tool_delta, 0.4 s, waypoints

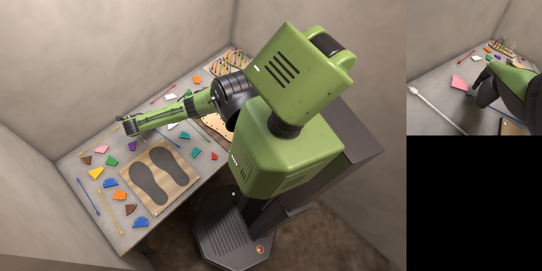R -261 1071 671, -13 98 18, 58 -7 81, 10, tips 15 29 124, 15 65 125, 7 44 74, -10 40 66. Base. Camera 1105, 1 87 49, 100 -1 0

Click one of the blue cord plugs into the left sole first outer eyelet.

R498499508501499500498t500501500i500499500m499500500r500500501 B500500500
